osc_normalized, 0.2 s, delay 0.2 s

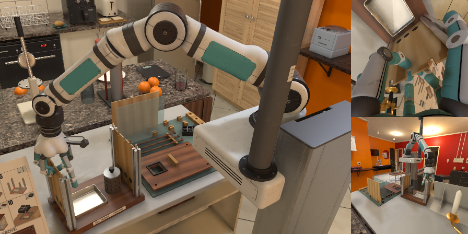R 427 562 221, -2 9 -100, -11 99 9, 2, tips 0 -9 133, 89 -29 145, 6 7 134, -6 7 134, -100 -32 140. Base. Camera -428 679 935, 70 -47 -53, -53 -84 5

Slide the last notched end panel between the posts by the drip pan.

[0.003, 0.001, -0.004, 0.000, 0.000, 0.000, 1.00, 0.000, -0.048, 0.026, 0.000, 0.000, 0.000, 0.031, 0.062, 0.055, -0.038, 0.037, 0.049, 0.000, 0.000, 0.000, 0.000, 0.000, 0.000]
